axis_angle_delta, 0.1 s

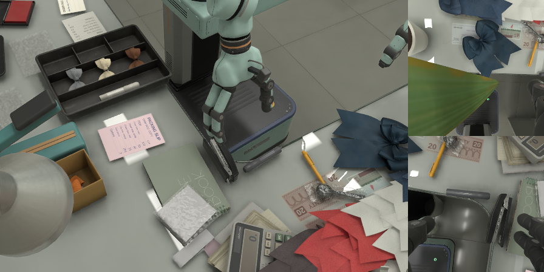R 503 -378 105, 31 -2 -95, 2 -100 3, 126, tips 0 -75 176, 15 73 178, -15 73 178. L 636 -37 264, 0 0 -100, 0 -100 0, 152, tips 0 92 177, 15 -91 178, -15 -91 178. Camera 907 -821 838, -45 38 -81, 59 81 5

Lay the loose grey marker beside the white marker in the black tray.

right position: 3.3 1.4 -0.1; rotation: -0.08 -0.94 0.33 7.7; gripper: 12.6; thumb: 0.0 0.0 0.0; index: 0.0 0.1 0.0; middle: 0.0 0.0 0.0
left position: 0.0 0.0 0.0
